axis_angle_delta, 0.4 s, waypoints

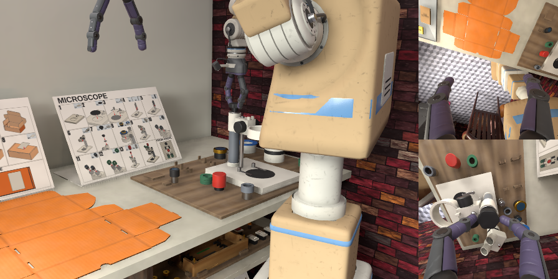R 360 -297 243, 1 0 -100, 82 -57 1, 41, tips 0 -29 146, 0 28 147. L 350 290 439, 0 0 -100, 0 -100 0, 126, tips 0 75 146, 0 -74 147. Base. Camera -192 939 452, 45 -86 -24, -88 -47 1

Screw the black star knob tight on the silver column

right position: 0.0 0.0 0.0; rotation: 0.00 0.00 -1.00 26.6; gripper: 2.3; thumb: 0.0 0.6 -0.1; index: 0.0 -0.7 -0.2
left position: 0.0 0.0 0.0
base: 0.0 0.0 0.0
